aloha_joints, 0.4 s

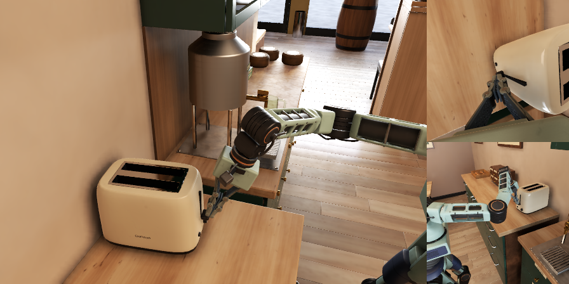R joints 26 96 107 92 66 -94 144, 648 176 105, 37 7 -92, 92 11 38, 0. Torso joints 419. Camera 445 810 711, 26 -82 -51, -95 -31 1
[0.458, 1.684, 1.869, 1.610, 1.151, -1.632, 2.510, 0.00, 0.419]

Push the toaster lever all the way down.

[0.478, 1.647, 1.900, 1.669, 1.195, -1.679, 2.545, 0.29, 0.419]
